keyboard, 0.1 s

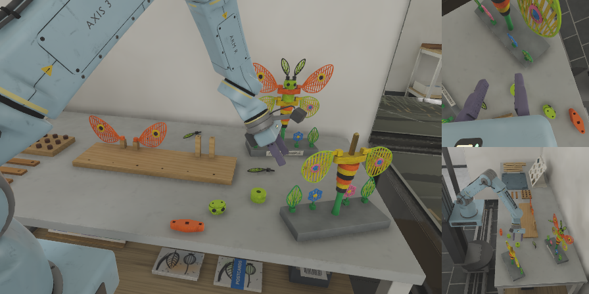R 152 322 586, 54 82 -19, -33 -1 -95, 48. Base. Camera 464, 2 45 89, 100 -4 0

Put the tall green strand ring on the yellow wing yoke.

> a16 f20 w5
